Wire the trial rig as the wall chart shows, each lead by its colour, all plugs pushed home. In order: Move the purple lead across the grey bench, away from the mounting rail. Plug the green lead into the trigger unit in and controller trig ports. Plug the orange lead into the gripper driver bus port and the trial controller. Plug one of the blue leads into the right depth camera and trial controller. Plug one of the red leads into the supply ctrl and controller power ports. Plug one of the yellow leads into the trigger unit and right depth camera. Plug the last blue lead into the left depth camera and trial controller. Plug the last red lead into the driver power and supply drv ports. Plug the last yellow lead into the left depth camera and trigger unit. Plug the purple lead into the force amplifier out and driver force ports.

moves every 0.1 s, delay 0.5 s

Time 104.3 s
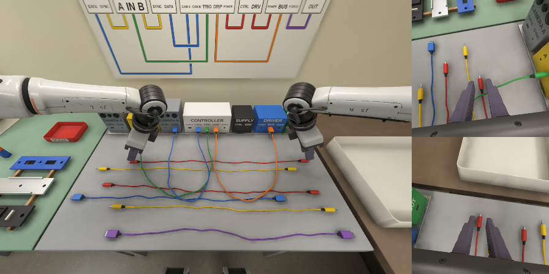C548 R592611333550587499500499400025e612528287 L434611331450587501501500600025e406528296 E500548

hold
hold
R500500500500499500475 L500502500501500500463
L500502501
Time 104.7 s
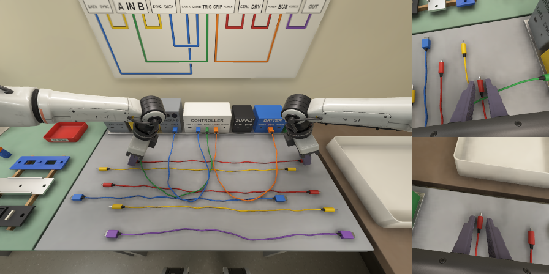C548 R594619333550586500500500400025e612532287 L432619331450587500500500600037e406533296 E500548

hold
hold
hold
hold
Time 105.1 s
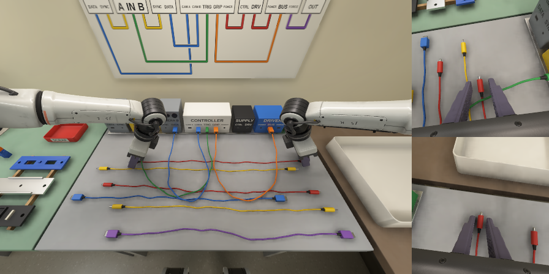C548 R594620333550587500500500400025e612532287 L432620331450586500500501600017e406533297 E500548

hold
hold
R499490496500499500500 L501493498501501499500
R497478490500498500500 L502483492501502499500
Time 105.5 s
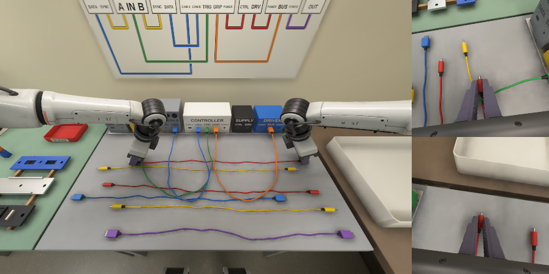C548 R594620333550587501501500400012e612532287 L432620331449586500500500600011e406533297 E500548

R496467481500497500500 L502472484500503500500
R496460475499496500500 L503464478500504500500
R495461468499495500500e515480481 L504463472499505500500e488477491
R494465461499495500500 L504467466499505501500e494472492
R495471456499495499500 L504473461499504501500e496472492
